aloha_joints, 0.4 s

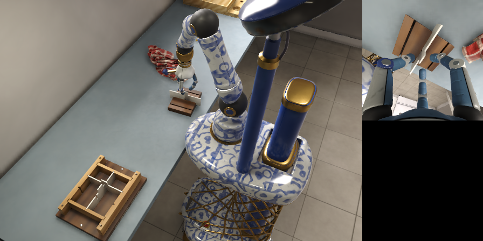R joints -8 19 -41 131 22 37 35, 348 -160 98, -1 1 -100, 10 -99 -1, 36, tips 0 -27 146, 22 13 147, -23 13 147. Torso joints 582. Base. Camera -184 900 1232, 30 -58 -76, -89 -46 -1
[-0.142, 0.336, -0.722, 2.292, 0.376, 0.638, 0.609, 0.26, 0.000, -0.027, 0.146, 0.022, 0.013, 0.147, -0.023, 0.013, 0.147, 0.582, 0.000, 0.000, 0.000]

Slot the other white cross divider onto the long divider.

[-0.080, 0.397, -0.660, 2.309, 0.459, 0.569, 0.534, 0.15, 0.000, -0.019, 0.147, 0.015, 0.009, 0.147, -0.015, 0.008, 0.147, 0.582, 0.000, 0.000, 0.000]
